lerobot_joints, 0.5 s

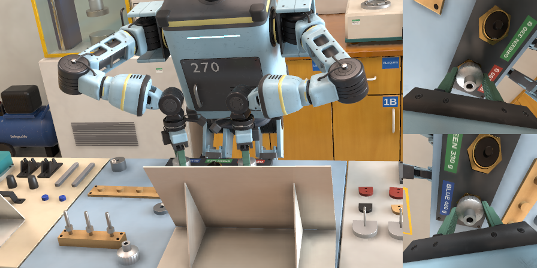R joints 107 30 -113 126 -109 73 -18, 328 -101 39, 0 0 -100, 88 47 0, 55. L joints 95 34 -101 127 -113 83 19, 326 109 41, 0 0 -100, -97 -23 0, 55. Torso joints 448. Base. Camera 1873 501 862, -87 -29 -41, -27 96 -12
{"right_j1.pos": 106.7, "right_j2.pos": 29.6, "right_j3.pos": -112.6, "right_j4.pos": 125.9, "right_j5.pos": -108.7, "right_j6.pos": 72.6, "right_j7.pos": -18.3, "right_grip.pos": 50, "left_j1.pos": 95.4, "left_j2.pos": 34.2, "left_j3.pos": -100.5, "left_j4.pos": 127.2, "left_j5.pos": -112.7, "left_j6.pos": 82.7, "left_j7.pos": 19.2, "left_grip.pos": 50, "t1.pos": 448.3, "forward.pos": 0.0, "left.pos": 0.0, "turn_left.pos": 0.0}

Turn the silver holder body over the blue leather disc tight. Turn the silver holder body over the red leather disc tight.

{"right_j1.pos": 99.5, "right_j2.pos": 31.5, "right_j3.pos": -105.0, "right_j4.pos": 125.3, "right_j5.pos": -110.7, "right_j6.pos": 79.2, "right_j7.pos": 43.2, "right_grip.pos": 41, "left_j1.pos": 102.9, "left_j2.pos": 32.6, "left_j3.pos": -108.7, "left_j4.pos": 127.0, "left_j5.pos": -110.2, "left_j6.pos": 76.1, "left_j7.pos": -43.1, "left_grip.pos": 41, "t1.pos": 448.4, "forward.pos": 0.0, "left.pos": 0.1, "turn_left.pos": 0.0}
